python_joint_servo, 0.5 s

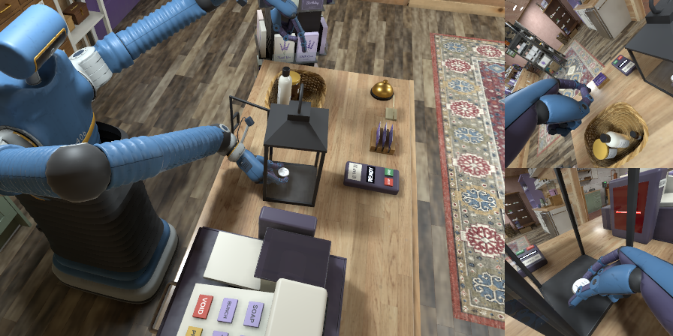R joints 133 18 -128 112 -131 72 7, 821 24 38, 68 44 -58, 51 -86 -4, 24, tips 17 13 145, 15 67 143, 6 37 68, -9 35 60. L joints 120 48 -71 96 80 -98 46, 745 285 332, 0 0 -100, -100 0 0, 0, tips 34 -90 107, 30 -118 142, 6 -31 68, -9 -28 61. Torso joints 223. Camera 924 -746 970, -16 63 -76, 97 25 0
right.servo_j([2.328, 0.306, -2.235, 1.946, -2.292, 1.251, 0.124])
right.gripper.move(0.024)
right.move_thumb(0.017, 0.013, 0.145)
right.move_index(0.015, 0.067, 0.143)
right.move_middle(0.006, 0.037, 0.068)
right.move_ring(-0.009, 0.035, 0.060)
left.servo_j([2.092, 0.840, -1.235, 1.683, 1.390, -1.707, 0.796])
left.gripper.move(0.000)
left.move_thumb(0.034, -0.090, 0.107)
left.move_index(0.030, -0.118, 0.142)
left.move_middle(0.006, -0.031, 0.068)
left.move_ring(-0.009, -0.028, 0.061)
torso.move(0.223)

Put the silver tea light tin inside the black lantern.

right.servo_j([2.315, 0.291, -2.252, 1.915, -2.302, 1.230, 0.129])
right.gripper.move(0.009)
right.move_thumb(0.017, 0.018, 0.146)
right.move_index(0.016, 0.061, 0.141)
right.move_middle(0.007, 0.037, 0.069)
left.move_middle(0.006, -0.030, 0.068)
left.move_ring(-0.009, -0.028, 0.062)
